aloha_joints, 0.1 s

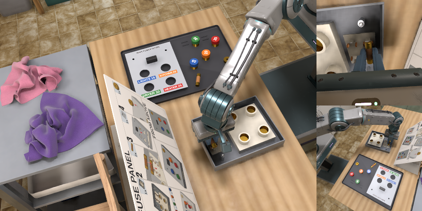R joints -23 69 19 41 -23 75 -52, 676 330 35, 0 -10 -99, 100 -1 0, 13. Torso joints 480. Camera 906 787 999, -10 -55 -83, -93 34 -11
[-0.410, 1.206, 0.329, 0.717, -0.408, 1.314, -0.904, 0.12, 0.480]

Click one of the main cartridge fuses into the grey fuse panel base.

[-0.350, 1.167, 0.373, 0.821, -0.367, 1.205, -0.923, 0.00, 0.480]
